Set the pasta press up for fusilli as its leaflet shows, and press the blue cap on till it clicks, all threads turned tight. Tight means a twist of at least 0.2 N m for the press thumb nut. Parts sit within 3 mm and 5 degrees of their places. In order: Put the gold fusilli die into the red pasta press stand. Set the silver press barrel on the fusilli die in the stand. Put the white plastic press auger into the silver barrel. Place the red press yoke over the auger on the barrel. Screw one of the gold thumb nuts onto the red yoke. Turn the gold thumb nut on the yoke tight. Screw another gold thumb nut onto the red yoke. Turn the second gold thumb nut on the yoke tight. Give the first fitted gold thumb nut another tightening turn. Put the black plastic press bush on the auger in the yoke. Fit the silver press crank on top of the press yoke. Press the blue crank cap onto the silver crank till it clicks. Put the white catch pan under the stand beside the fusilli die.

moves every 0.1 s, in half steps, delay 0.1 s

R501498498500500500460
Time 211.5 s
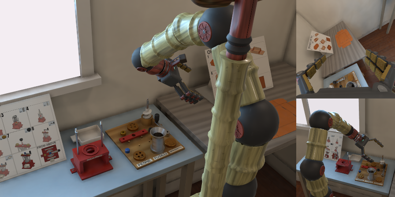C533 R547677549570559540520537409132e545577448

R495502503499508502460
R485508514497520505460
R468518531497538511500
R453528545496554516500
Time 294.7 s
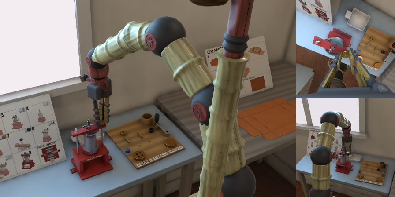C533 R456720546499600499554501584025e516597477

R504496499500500500500
hold
hold
hold
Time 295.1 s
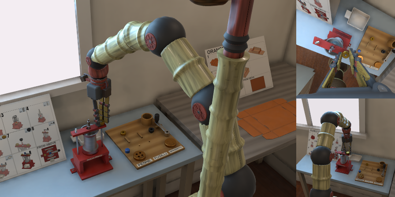C533 R456720546500600499554501584025e515597477

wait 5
R502496500500500500510
hold
hold
hold
hold
R504498499
R504498499500480500500
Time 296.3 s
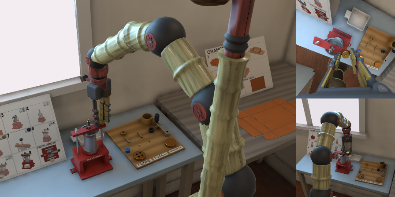C533 R456720546500600499554501584035e515597478

R506498499500434500500
R504496499500396502500
R504496499500382502500
R504496499500382500500
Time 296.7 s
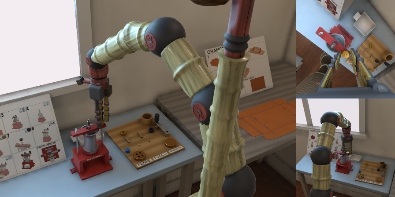C533 R456720546500600499515501599035e515597477

R504496499498382500500
R502496500498380500500
R502496501500380500500
R502496500500382500500
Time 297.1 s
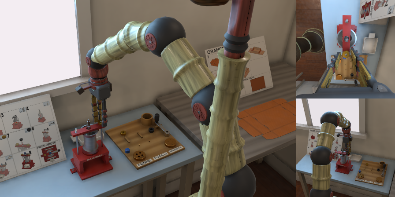C533 R456720546501600499426501567035e515597477

R504496499498382500500
R504498499498382500500
R502498500498380500500
R502496500500380500500
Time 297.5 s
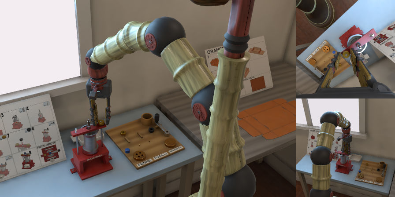C533 R456720546501600500401501487035e515597477

R502496500500382502500
R504496499499382502500
R504496499498382500500
R502496500500380500500
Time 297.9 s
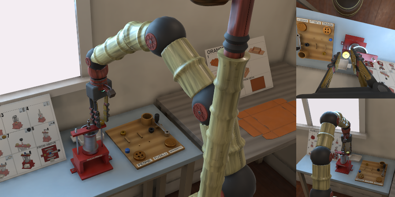C533 R456719546500600501446501416035e516597477

R502498500500380500500
R504498499500382500500
R504496499500382500500
R502496500498382500500
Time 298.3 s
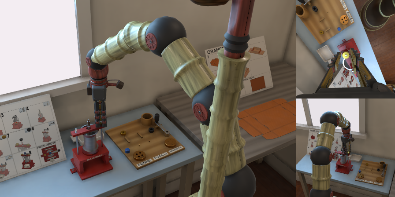C533 R456720547500600501530501405035e516597477

R502496500498380500500
R502498500499380502500
R503496497500382502500
R503496497500382500500
